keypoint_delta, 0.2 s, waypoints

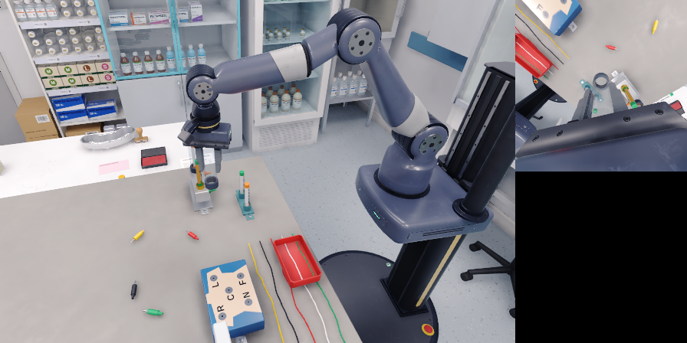R -116 507 672, 0 100 1, -99 0 11, 32. Base. Camera 730, 1 61 79, 100 -1 0

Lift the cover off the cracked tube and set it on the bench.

R504559494467499494536500502 B500500500
